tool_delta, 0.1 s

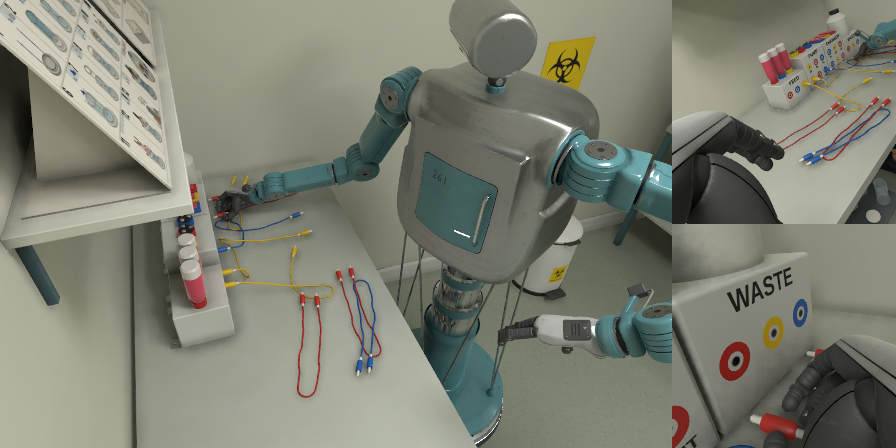R -377 976 1217, -61 67 -42, -56 1 83, 11, tips 17 29 107, 18 66 108, 6 44 74. L 362 727 539, -9 92 37, 98 15 -14, 96, tips 15 12 123, 21 -106 124, 4 -106 125. Base. Camera 978, 0 64 77, 100 0 0

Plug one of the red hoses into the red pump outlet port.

R493497500490500507494t500504500i500495500m500500500 L500500500
